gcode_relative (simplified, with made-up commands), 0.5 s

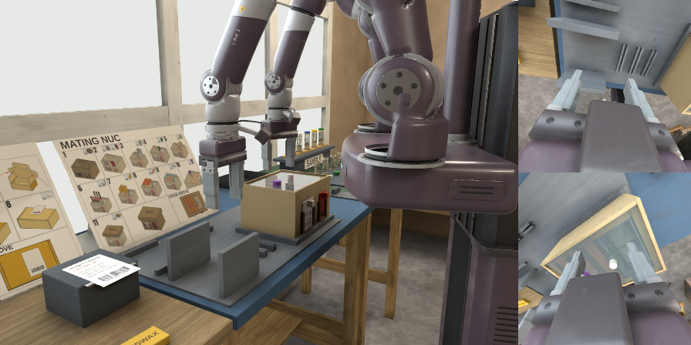R 325 -237 165, 0 1 -100, -68 -74 -1, 70. L 384 90 156, 0 -1 -100, -35 -94 1, 70. Base. Camera 148 841 379, 21 -95 -21, -98 -21 -1

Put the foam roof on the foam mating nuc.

T1 G91 G1 X9.0 Y-89.4 Z-12.2 A-0.1 B-0.1 C-19.5 S69.7
T2 G91 G1 X0.1 Y-0.4 Z0.0
